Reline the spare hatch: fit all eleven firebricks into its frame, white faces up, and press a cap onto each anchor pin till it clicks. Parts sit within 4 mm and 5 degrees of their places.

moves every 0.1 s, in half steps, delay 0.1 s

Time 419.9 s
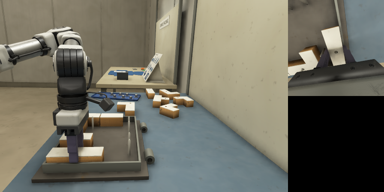C515 R459568354500600500507500400043e422495435

hold
hold
hold
hold
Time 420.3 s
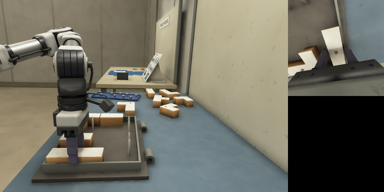C515 R459568354500600500507500400050e422495435

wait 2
R500480500
R504458497e496488498
R523448483
R546452462500500500513
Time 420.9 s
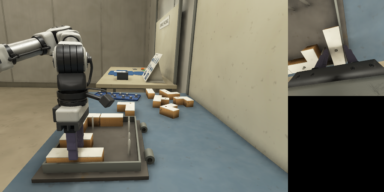C515 R461561353501600500507500400050e423493434

R570468440
R583482427
R588492423502498501500
R590496424
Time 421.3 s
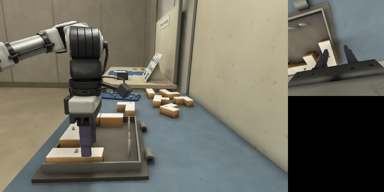C515 R477556338500600500508500400063e439490420

R593498423
R593498423
R591500422
R591504422
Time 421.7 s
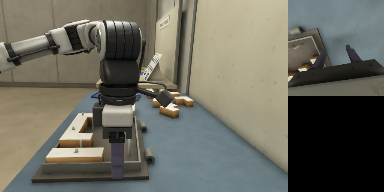C515 R494555324499600501508501400063e453492401

R593506423
R593508423
R590510424499498497500
R589512426
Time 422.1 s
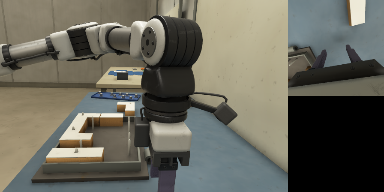C515 R515556305499600500509500400063e462497378

R580510434
R568510444501500498500
R550508459
R535508474
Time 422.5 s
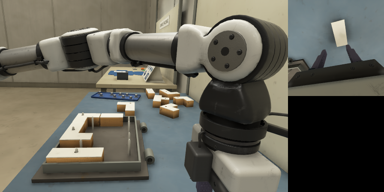C515 R528557294499600500509500400063e465503356

R520504488
hold
hold
hold
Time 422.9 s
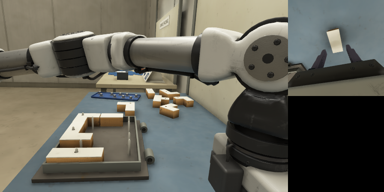C515 R531558291500600500509500400063e465504352

hold
R498518499
R498538499
R498548499
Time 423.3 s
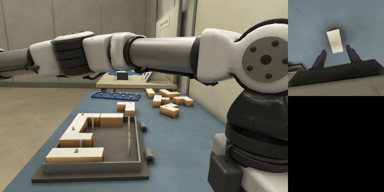C515 R531560291500600500509500400063e465506353

R498546499
R498540499
R500532500500498500460
R500520500500500500460
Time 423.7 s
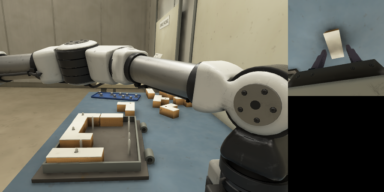C515 R531570291500600500510500400063e466509353

R500512500500500500460
hold
R500502500500500500460
R500500500500500500490
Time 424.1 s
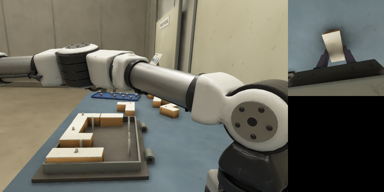C515 R531572291500600500510500400043e466510353

R500500500500500500490
R500500500500500500490
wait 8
R500478500
R500450500
R499420502
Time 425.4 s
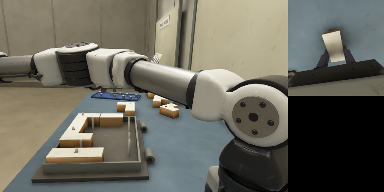C515 R531565291500600500509500400043e465508353

R495406509500496500500
R477420538500482500500
R458444568500470500500
R442468593500460500500
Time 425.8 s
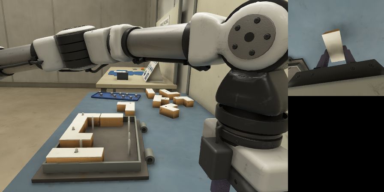C515 R526552298501600500521500402043e464498364

R434484603499454502500
R430494606499452502500
R429498607499452502500
R429498607499452502500
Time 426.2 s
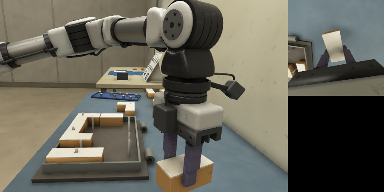C515 R510549323501600500556499417043e456491392

R429500607499452502500e442496614
R429500607501452503500e439512610
R431502608501452503500e430504603
R431502608500452500500e417488593
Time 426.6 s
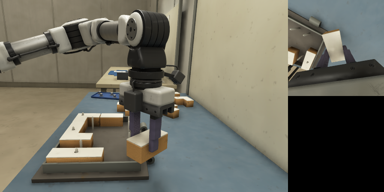C515 R496550346500600500581500441043e443490415

R429504607500452500500e413506591
R429506607499452502500e411524588
R432508607499452502500e404518579
R432508607499452502500e394504567
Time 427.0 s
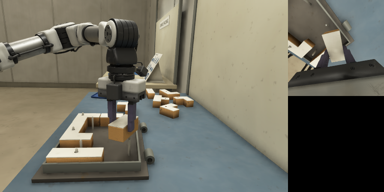C515 R482551368501600500596499472043e424492434

R431506604502454501500e389496557
R438508596502458501500
R448508581499464502500
R462506561499472502500
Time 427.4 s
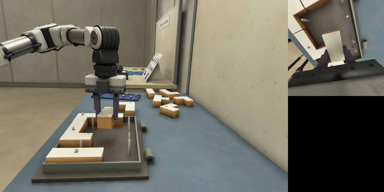C515 R471553386500600500600500498043e402492444

R473504540500482500500
R487500520502490501500
hold
hold
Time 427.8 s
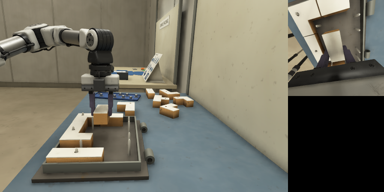C515 R467553391500600500600500507043e396491445

R500500500
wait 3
R500502500
R498506499
R498508499
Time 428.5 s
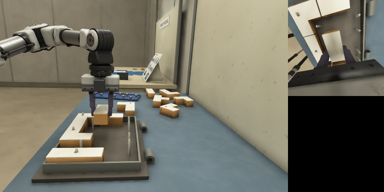C515 R467554391500600500600500507043e396492446

R498510499
R500510500
R500510500
R500508500
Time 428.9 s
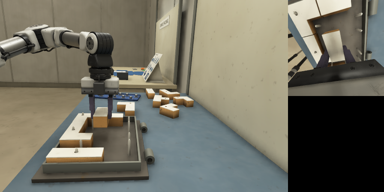C515 R467556391500600500600500507043e396493446

R500508500
R500510500
R500510500
R500510500
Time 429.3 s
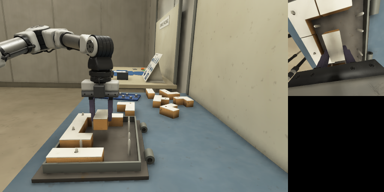C515 R467559391500600500600500507043e396493446

R500510500
R500510500
R500510500
R500510500
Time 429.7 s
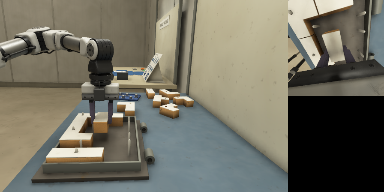C515 R467561391500600500600500507043e396494446

R498510499
R498510499
R500508500
R500508500
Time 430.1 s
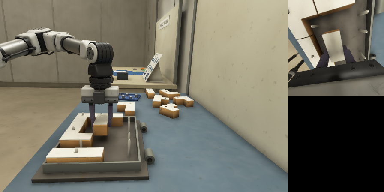C515 R467563391500600500600500507043e397495446

R500510500
R500510500
R500510500
R500510500
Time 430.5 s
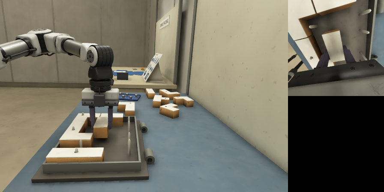C515 R467565391500600500600500507043e397496447

R500510500
R501508498
R501508498
R500510500
